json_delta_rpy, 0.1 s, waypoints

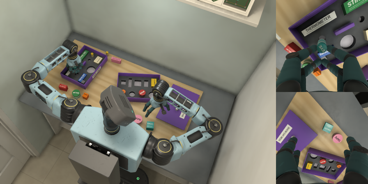R 353 -108 199, 0 0 -100, -69 72 0, 112, tips 19 -66 131, 19 66 131, -19 66 131, -19 -66 131. L 436 478 115, 0 0 -100, 83 -55 0, 18, tips 18 17 131, 19 -18 131, -19 -8 128, -19 6 127. Base. Camera -345 -266 1555, 48 19 -86, 42 -91 3

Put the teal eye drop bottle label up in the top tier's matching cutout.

{"right": {"position": {"x": -0.3, "y": -0.7, "z": -0.2}}, "left": {"position": {"x": -0.2, "y": 0.1, "z": -24.3}, "rotation": {"roll": -0.1, "pitch": 0.0, "yaw": 0.3}, "grip": 0.03, "thumb": {"thumb_x": 0.0, "thumb_y": -4.0, "thumb_z": -1.0}, "index": {"index_x": 0.0, "index_y": 5.9, "index_z": -1.8}, "middle": {"middle_x": 0.0, "middle_y": -5.2, "middle_z": 2.2}, "ring": {"ring_x": 0.0, "ring_y": 5.2, "ring_z": 2.2}}}
